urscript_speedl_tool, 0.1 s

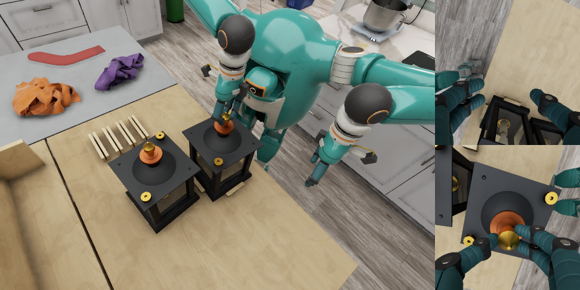R 53 468 446, 0 100 2, 56 -2 83, 18, tips 0 -19 145, 12 17 146, -12 16 146. L 283 502 301, 0 100 0, -53 0 -85, 59, tips 0 38 145, 12 -38 147, -12 -37 147. Base. Camera 770, 5 80 59, 100 -7 0

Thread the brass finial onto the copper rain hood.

speedl(in_tool([0.005, 0.001, 0.000, -0.02, -0.04, 2.17]), a=5) # right
rq_move(248) # right
set_thumb([0.000, 0.000, 0.000]) # right
set_index([0.000, 0.000, 0.000]) # right
set_middle([0.000, 0.000, 0.000]) # right
speedl(in_tool([0.000, 0.000, 0.000, 0.00, 0.00, 0.00]), a=5) # left
rq_move(135) # left
set_thumb([0.000, 0.000, 0.000]) # left
set_index([0.000, 0.000, 0.000]) # left
set_middle([0.000, 0.000, 0.000]) # left
set_base([0.000, 0.000, 0.00])
